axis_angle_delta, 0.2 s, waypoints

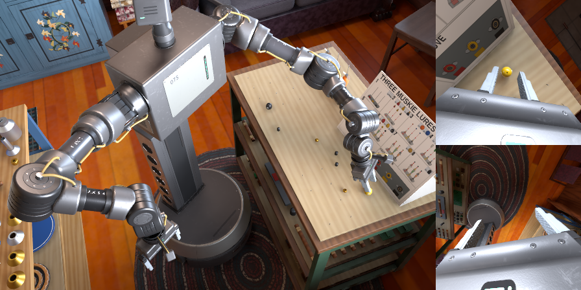R 366 -430 241, 0 0 -100, 0 -100 0, 110. L 723 253 75, 41 4 -91, 10 -100 0, 42. Base. Camera 857 -604 1355, -44 41 -80, 76 64 -9

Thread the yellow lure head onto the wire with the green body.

right position: 0.0 0.0 0.0
left position: 0.1 0.1 -3.3
base: 0.0 0.0 0.0
